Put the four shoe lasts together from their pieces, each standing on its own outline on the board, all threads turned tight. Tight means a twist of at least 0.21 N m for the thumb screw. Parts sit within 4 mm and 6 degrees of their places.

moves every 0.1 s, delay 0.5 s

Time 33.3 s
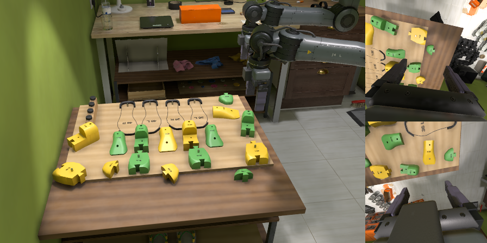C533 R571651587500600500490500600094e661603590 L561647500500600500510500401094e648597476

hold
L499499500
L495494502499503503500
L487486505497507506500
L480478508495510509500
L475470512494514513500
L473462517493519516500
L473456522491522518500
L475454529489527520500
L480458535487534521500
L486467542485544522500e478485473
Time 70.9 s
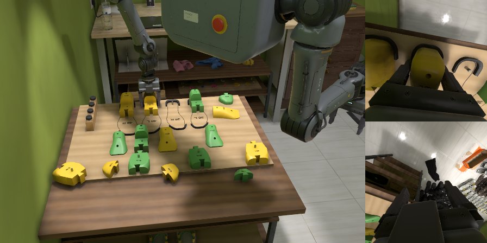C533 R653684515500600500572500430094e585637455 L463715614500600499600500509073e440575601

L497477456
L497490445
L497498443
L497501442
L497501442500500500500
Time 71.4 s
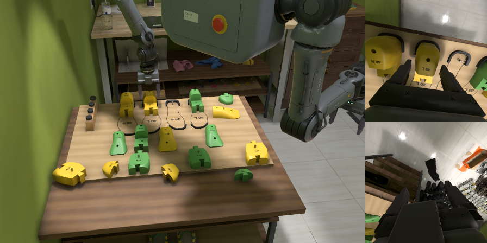C533 R653684515500600500572500430094e585637455 L463700612501600499600499509073e435562599

L497502443
L497502443
L497501443501500500500
L497501446
L498501454
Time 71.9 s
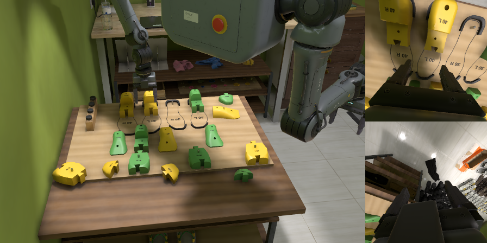C533 R653684515500600500572500430094e585637455 L461695581501600499600500509073e431556596

L499502465500499500500
L499504479
L499505490500500500500
L500504497
hold
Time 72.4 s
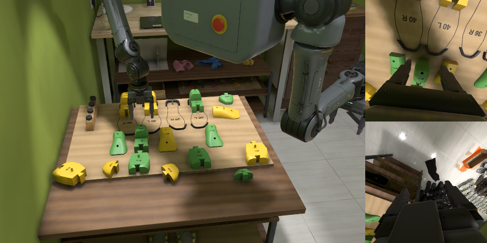C533 R653684515500600500572500430094e585637455 L459695550500600500600500509073e431568594

hold
hold
hold
hold
hold
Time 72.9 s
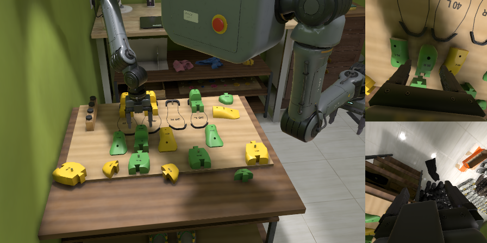C533 R653684515500600500572500430094e585637455 L458697542500600500600500510073e431574592

L501510501
L502521501
L503529500500501500500e510525498
L501531500
L500528500
L499521500
L500511500
hold
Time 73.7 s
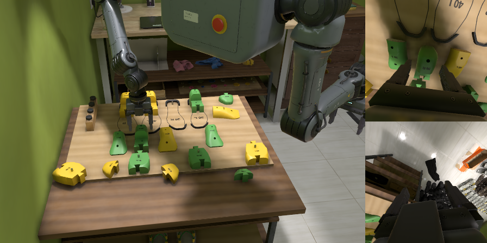C533 R653684515500600500572500430094e585637455 L459702542500600500600500510073e432577592

L500500500
hold
L500500500500500500460
L500500500500500500460
L500500500500500500460
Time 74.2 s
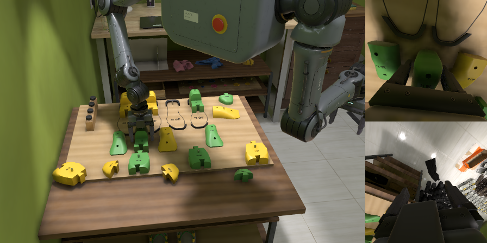C533 R653684515500600500572500430094e585636455 L459714542500600500600500509073e436587590

hold
L500500500500500500460
L500500500500500500460
L500500500500500500490
L500500500500500500490
L500500500500500500490
hold
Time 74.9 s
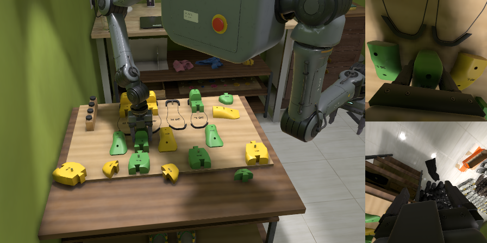C533 R653684515500600500572500430094e585636455 L459714542500600500600500509058e436587590

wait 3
L501487501
L503474506
L508468521
L515468537
L521480549
L524493555
L526500558
L525501559
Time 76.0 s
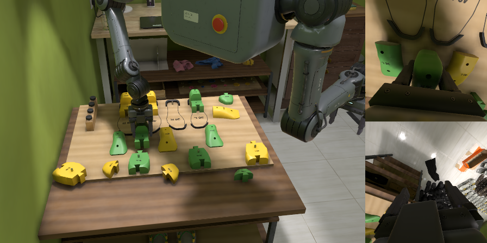C533 R652684514500600500572500430094e585636455 L461705546500600500600500509058e434579593

L524501559
L524501558
L525501558499499500500
L525501558
L523503553
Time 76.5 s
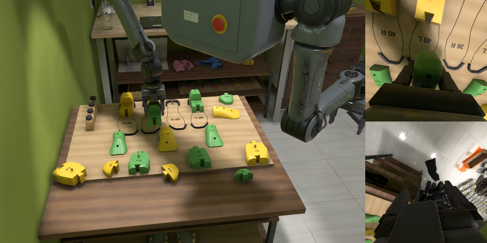C533 R653684515500600500572500430094e585637455 L473701572500600500600500509058e434568597

L520508544e519515510
L512515527
L505518513
L500513502
hold
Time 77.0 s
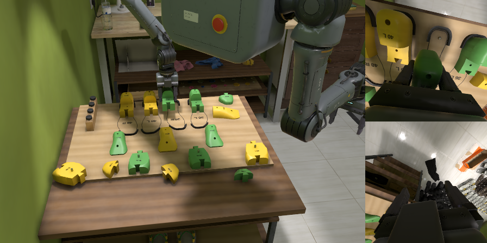C533 R653684515500600500572500430094e585636455 L487702604500600499599500510058e440571602

hold
hold
hold
hold
hold
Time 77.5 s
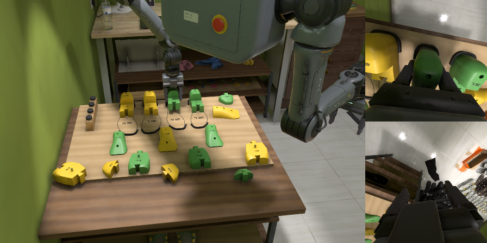C533 R653684514500600500572500430094e585637455 L491709614500600499599500510058e448578605

L498501501
L497503501
L498505500
L500508500
L500511501
L500513500
L499508500500500501500
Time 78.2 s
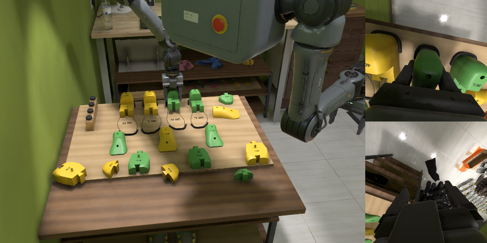C533 R653684515500600500572500430094e585637455 L491709615500600499600500510058e448578604

hold
hold
L500501500
hold
L500501500500500500534
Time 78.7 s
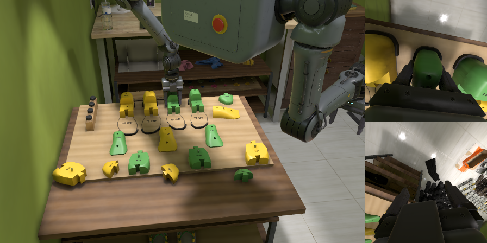C533 R653684515500600500572500430094e585637455 L491715615500600499600500510058e450582604

hold
hold
hold
hold
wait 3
L500498500
